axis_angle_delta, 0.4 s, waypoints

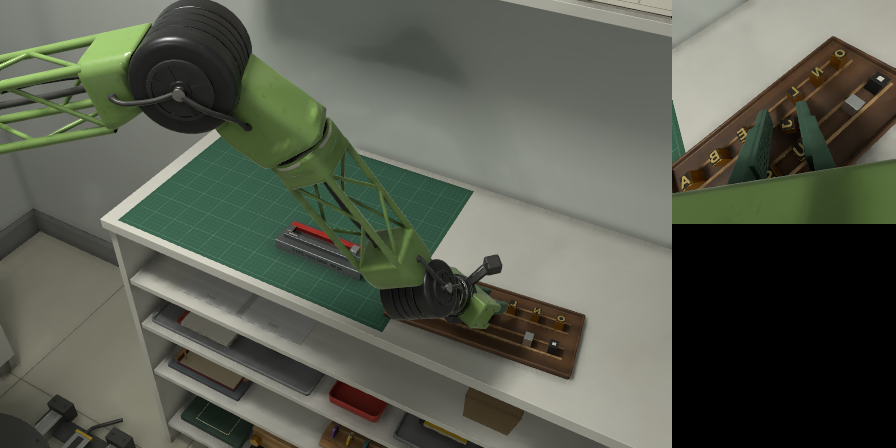R 1151 -240 39, 75 28 -59, 35 -94 0, 30. Base. Camera 664 -960 924, 20 73 -65, 97 -25 1

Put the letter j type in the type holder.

position: 0.0 0.0 -1.5; rotation: 0.78 -0.36 -0.51 0.1
base: 0.0 0.0 0.0
